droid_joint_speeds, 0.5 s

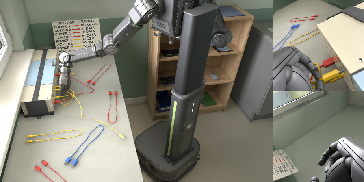R joints -44 9 -6 129 -52 22 40, 336 -104 1063, 83 27 -49, 37 40 84, 13, tips 14 21 90, 14 58 91, 5 36 63, -9 34 56, -18 33 50. L joints 34 15 56 43 -63 -74 123, 376 614 873, 13 28 -95, 90 -44 0, 0, tips 14 -31 90, 16 -43 91, 5 -38 52, -9 -36 47, -18 -35 43. Torso joints 911. Base. Camera -799 1030 1783, 59 -52 -62, -65 -76 1

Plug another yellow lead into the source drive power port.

[0.00, 0.00, 0.00, -0.01, 0.00, 0.00, 0.00, 0.84, 0.000, 0.000, 0.000, 0.000, 0.000, 0.000, 0.000, 0.000, 0.000, 0.000, 0.000, 0.000, 0.000, 0.000, 0.000, 0.07, -0.01, 0.09, -0.02, -0.12, 0.02, -0.01, 1.00, 0.000, 0.000, 0.000, 0.000, 0.000, 0.000, 0.000, 0.000, 0.000, 0.000, 0.000, 0.000, 0.000, 0.000, 0.000, 0.001, 0.000, 0.000, 0.000]
